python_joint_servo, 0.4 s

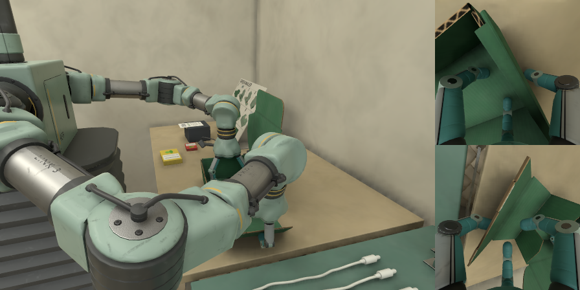R joints 66 53 -68 94 -112 90 107, 517 -241 44, 5 43 -90, 12 89 43, 47, tips 0 -32 133, 27 16 132, -27 16 132. L joints 82 18 -93 81 -129 102 116, 544 69 15, 0 2 -100, 12 99 2, 67, tips 0 40 143, 37 -21 144, -36 -21 143. Torso joints 314. Base. Camera 287 -734 441, 26 90 -34, 96 -28 -3
right.servo_j([1.150, 0.922, -1.187, 1.646, -1.961, 1.565, 1.875])
right.gripper.move(0.047)
right.move_thumb(0.000, -0.032, 0.133)
right.move_index(0.027, 0.016, 0.132)
right.move_middle(-0.027, 0.016, 0.132)
left.servo_j([1.434, 0.311, -1.626, 1.416, -2.246, 1.774, 2.016])
left.gripper.move(0.067)
left.move_thumb(0.000, 0.040, 0.143)
left.move_index(0.037, -0.021, 0.144)
left.move_middle(-0.036, -0.021, 0.143)
torso.move(0.314)
base.move(0.000, 0.000, 0.000)

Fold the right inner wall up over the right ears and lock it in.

right.servo_j([1.131, 0.914, -1.050, 1.659, -1.786, 1.520, 1.883])
right.move_index(0.028, 0.016, 0.133)
right.move_middle(-0.027, 0.016, 0.133)
left.servo_j([1.424, 0.301, -1.640, 1.404, -2.261, 1.768, 2.026])
left.move_thumb(0.000, 0.039, 0.143)
left.move_index(0.031, -0.024, 0.145)
left.move_middle(-0.040, -0.023, 0.145)
